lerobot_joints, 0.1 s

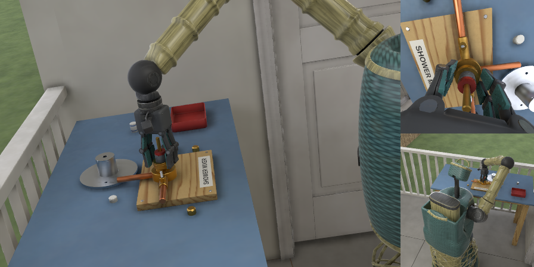R joints 137 9 44 98 140 59 151, 710 54 77, 0 0 -100, 99 -12 0, 53. Torso joints 439. Base. Camera 163 1272 702, 30 -87 -39, -95 -27 -15
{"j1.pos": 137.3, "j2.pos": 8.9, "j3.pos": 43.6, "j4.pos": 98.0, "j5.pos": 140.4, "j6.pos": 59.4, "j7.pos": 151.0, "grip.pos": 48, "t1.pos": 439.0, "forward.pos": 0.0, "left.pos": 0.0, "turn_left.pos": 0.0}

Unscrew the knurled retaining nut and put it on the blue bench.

{"j1.pos": 137.4, "j2.pos": 8.9, "j3.pos": 43.5, "j4.pos": 98.2, "j5.pos": 140.2, "j6.pos": 59.1, "j7.pos": 151.1, "grip.pos": 7, "t1.pos": 439.0, "forward.pos": 0.1, "left.pos": 0.0, "turn_left.pos": 0.0}
